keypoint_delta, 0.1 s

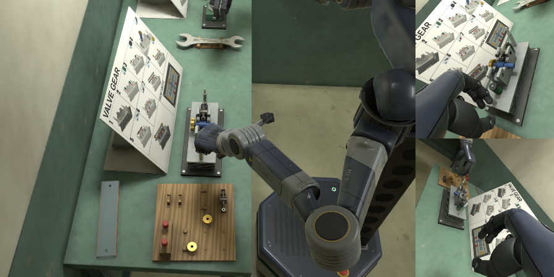R 46 994 1145, -13 96 -26, -41 -29 -86, 32, tips 15 24 124, 24 70 125, 6 70 125, -10 40 66, -21 39 59. L 19 1071 685, 0 100 5, 68 4 -73, 17, tips 15 -31 124, 24 -62 126, 6 -63 125, -10 -40 66, -21 -40 59. Base. Camera 1217, 0 83 56, 100 0 0

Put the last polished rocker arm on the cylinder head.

R500500500t500500500i500500500m500500500r500500500l500500500 L504507473501500508496501488t500500500i500500500m500500500r500500500l500500500 B500500500
